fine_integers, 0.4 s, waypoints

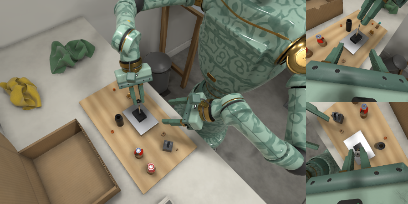R 570 0 146, 11 40 -91, 97 -26 0, 16. L 504 94 139, 49 -66 -57, -80 -60 0, 70. Base. Camera 729 306 697, -31 -42 -85, -83 56 2
56959,-48,14598,-22528,-17334,-4886,1623,50368,9438,13871,22065,-10986,11549,7000,0,0,0

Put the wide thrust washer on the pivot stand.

57328,1003,14235,-22542,-17338,-4936,1498,50383,9467,13862,22057,-10985,11549,7000,3,3,0
